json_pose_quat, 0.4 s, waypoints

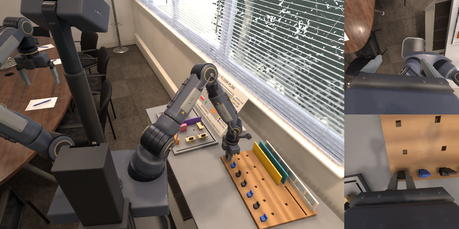R 194 -575 38, 0 0 -100, -99 -15 0, 20. L 277 270 513, 0 0 -100, 0 -100 0, 110. Base. Camera -568 -225 958, 79 -5 -62, -8 -100 -2
{"right": {"position": [0.194, -0.575, 0.038], "rotation": [0.001, -0.759, 0.651, 0.001], "gripper": 0.020}, "left": {"position": [0.277, 0.270, 0.513], "rotation": [0.001, -1.000, 0.000, 0.001], "gripper": 0.110}, "base": [0.000, 0.000, 0.000]}

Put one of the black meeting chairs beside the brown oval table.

{"right": {"position": [0.193, -0.576, 0.047], "rotation": [0.000, -0.759, 0.651, 0.001], "gripper": 0.000}, "left": {"rotation": [0.000, -1.000, 0.000, 0.000]}}
